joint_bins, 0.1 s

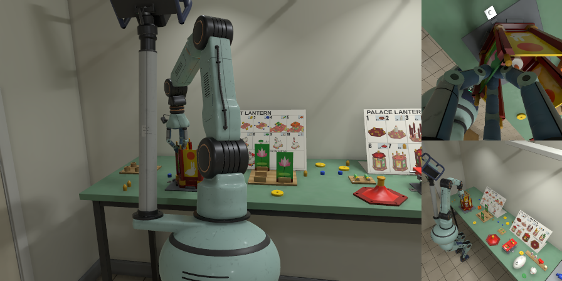R joints -40 5 113 -8 55 103, 300 253 958, -1 0 -100, 52 -85 0, 0, tips 0 -9 147, 6 4 146, -5 4 146. Torso joints 178. Base. Camera -925 -195 1274, 95 24 -21, 24 -97 -4

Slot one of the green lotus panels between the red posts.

128 128 128 128 128 128 0 128 124 129 132 130 130 124 131 130 128 128 128 128
